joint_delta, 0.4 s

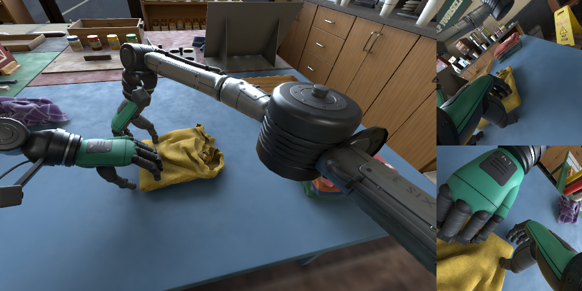R joints 103 -12 -86 38 102 -77 -54, 577 146 22, 6 -25 -97, -18 95 -26, 44, tips 15 17 124, 21 76 125, 4 77 125, -12 78 122, -28 80 109. L joints 75 73 -68 118 120 -46 -52, 458 125 24, 5 -30 -95, -19 93 -31, 45, tips 15 -17 124, 21 -77 125, 4 -77 126, -13 -78 122, -28 -80 109. Torso joints 141. Base. Head -6 30. Camera 204 -9 378, 70 -9 -71, -10 -99 3

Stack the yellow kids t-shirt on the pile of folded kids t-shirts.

R499502500500499499497484t501515498i500493499m500495499r500493500l500493500 L498498499499499503499486t501488498i500508499m500505499r500506500l500507500 B500500500
